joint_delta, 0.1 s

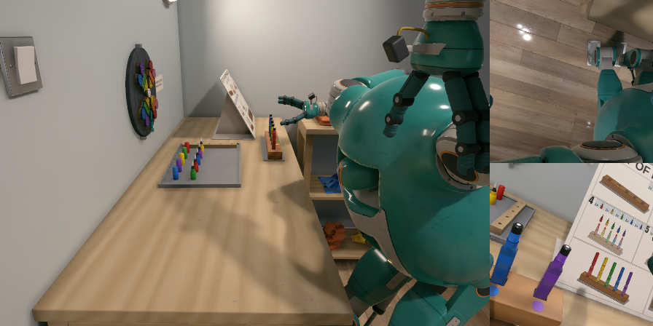R joints -63 35 47 91 -154 -56 -64, 66 -719 134, 96 -28 -5, -22 -84 50, 126, tips 0 -74 145, 12 73 147, -12 72 147. L joints 170 105 -82 130 -34 116 -17, 242 285 309, 0 0 -100, 0 -100 0, 126, tips 0 75 145, 12 -74 147, -12 -74 147. Torso joints 359. Base. Camera 580 645 441, -23 -91 -35, -97 25 0

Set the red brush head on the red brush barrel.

R495495505532507523494479t500514500i500489500m500489500 B500500500
